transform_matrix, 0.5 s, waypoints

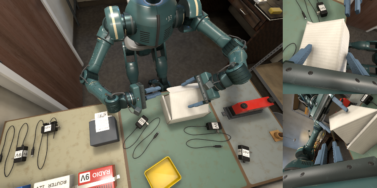R 458 -86 153, -13 98 -13, 64 -1 -77, 16. L 502 49 136, -13 -57 -81, -99 5 13, 98. Base. Camera 706 -229 679, -43 11 -90, 24 97 1
right matrix: 0.759 0.637 -0.134 0.458 0.185 -0.014 0.983 -0.086 0.624 -0.771 -0.129 0.153; gripper: 0.016
left matrix: 0.034 -0.990 -0.134 0.502 -0.822 0.048 -0.567 0.049 0.568 0.129 -0.813 0.136; gripper: 0.098
base: 0.000 0.000 0.000

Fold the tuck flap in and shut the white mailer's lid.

right matrix: 0.760 0.636 -0.134 0.458 0.186 -0.014 0.982 -0.085 0.623 -0.771 -0.129 0.153
left matrix: -0.029 -0.999 -0.044 0.508 -0.817 0.049 -0.575 0.049 0.576 0.019 -0.817 0.129; gripper: 0.065
